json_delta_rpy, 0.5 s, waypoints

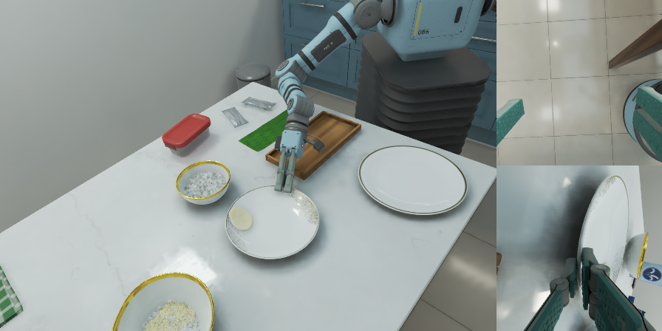R 497 -515 792, 78 -30 -55, 51 -19 84, 5. L 543 221 794, 22 -21 -95, -74 -67 -2, 120. Camera 1148 -535 1445, -75 -8 -65, 0 99 -12

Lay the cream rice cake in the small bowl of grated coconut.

{"right": {"position": {"x": 0.0, "y": 0.0, "z": -0.5}, "rotation": {"roll": 0.1, "pitch": 0.2, "yaw": 0.0}, "grip": 0.17}, "left": {"position": {"x": 0.1, "y": -0.1, "z": -0.2}}}
